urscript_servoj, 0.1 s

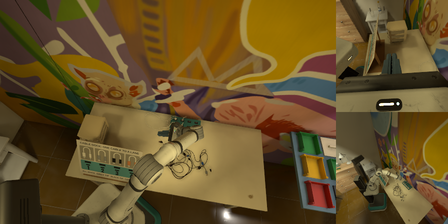R joints 7 31 92 46 98 44, 535 100 1125, -40 77 -50, 89 46 0, 1. Torso joints 511. Base. Camera 173 -166 2194, 41 26 -87, 62 -78 6
servoj([0.1258, 0.5371, 1.6049, 0.8016, 1.7171, 0.7715])
rq_move(252)
set_torso([0.511])
set_base([0.000, 0.000, 0.0000])

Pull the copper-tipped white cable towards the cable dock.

servoj([0.1150, 0.5259, 1.6030, 0.8135, 1.7266, 0.7917])
rq_move(255)
set_base([0.000, 0.000, -0.0002])
